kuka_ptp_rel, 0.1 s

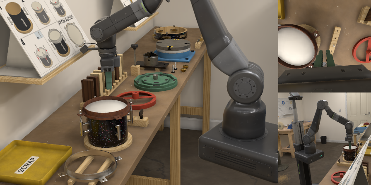R joints -24 37 82 0 61 -16, 553 144 1021, 0 0 -100, 64 -77 0, 10. Torso joints 509. Base. Camera -594 1350 1618, 60 -72 -36, -78 -63 -3

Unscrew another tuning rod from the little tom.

PTP_REL {A1 -2.38, A2 0.36, A3 -0.95, A4 -0.07, A5 0.65, A6 0.17}
